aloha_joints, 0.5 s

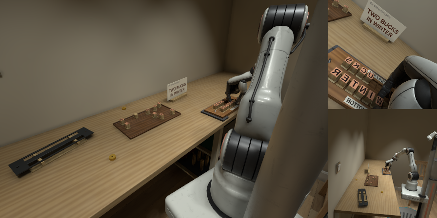R joints 65 28 89 23 70 -115, 439 -487 844, 0 0 -100, 99 17 0, 9, tips 22 45 176, 22 86 178, 10 64 89, -14 61 80, -31 60 72. Torso joints 376. Base. Camera -101 355 1264, 75 -48 -46, -54 -84 -2
[1.130, 0.496, 1.551, 0.408, 1.216, -2.006, 0.07, 0.022, 0.045, 0.176, 0.022, 0.086, 0.178, 0.010, 0.064, 0.089, -0.014, 0.061, 0.080, -0.031, 0.060, 0.072, 0.376, 0.000, 0.000, 0.000]

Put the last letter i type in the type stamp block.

[1.124, 0.471, 1.542, 0.384, 1.250, -1.992, 0.11, 0.022, 0.039, 0.176, 0.022, 0.093, 0.178, 0.008, 0.062, 0.102, -0.014, 0.058, 0.088, -0.030, 0.055, 0.079, 0.376, 0.000, 0.000, 0.000]
